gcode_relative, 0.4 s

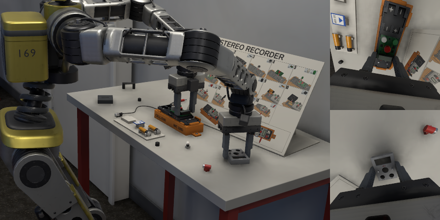R 485 -254 18, 0 0 -100, -99 14 0, 55. L 427 11 63, 0 2 -100, 97 24 1, 47. Base. Camera -181 -1461 615, 32 89 -33, 94 -33 4

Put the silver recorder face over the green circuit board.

T1 G91 G1 X0.0 Y0.0 Z0.0 A0.0 B0.0 C0.0 S46.1
T2 G91 G1 X0.1 Y0.0 Z7.2 A0.0 B0.0 C0.0 S46.3
